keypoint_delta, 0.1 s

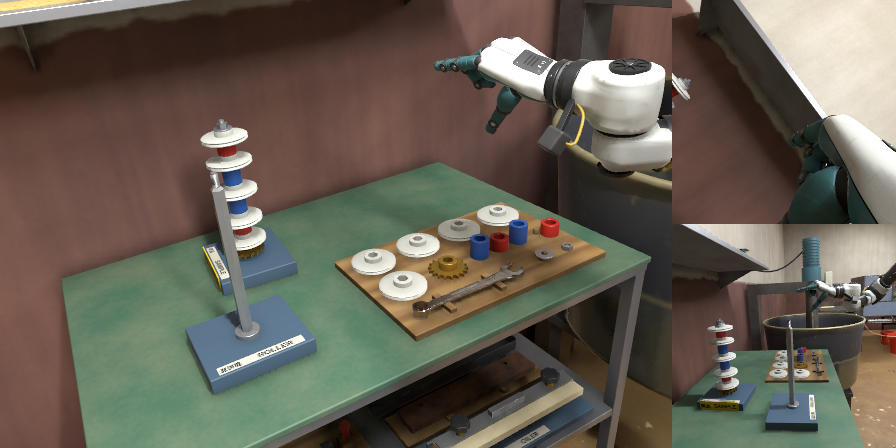R 167 224 805, -40 53 75, -59 -77 23, 72, tips 15 -12 123, 16 105 124, 6 43 75, -10 40 66, -21 39 60. Base. Camera 544, -5 46 89, 99 10 0

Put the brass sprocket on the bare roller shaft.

R519505511482514471532515514t500500500i500500500m500500500r499499500l500500500 B500500500
